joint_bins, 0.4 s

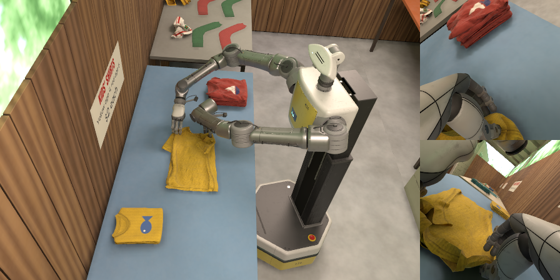R joints 44 65 -58 80 138 -45 -81, 641 -331 42, 13 32 -94, 34 88 34, 23, tips 15 31 134, 25 70 135, 6 70 135, -12 67 131. L joints 85 -9 -95 45 -75 54 143, 477 -280 39, 6 33 -94, 19 92 34, 23, tips 15 -30 134, 25 -68 135, 7 -70 135, -11 -69 132. Torso joints 742. Base. Camera 877 1109 1590, -19 -64 -74, -97 23 4

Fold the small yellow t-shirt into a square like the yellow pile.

128 129 129 128 128 127 128 79 127 125 128 128 131 128 128 132 128 128 133 128 129 128 128 129 128 128 128 76 128 130 128 128 123 128 127 124 128 128 124 128 128 128 128 128
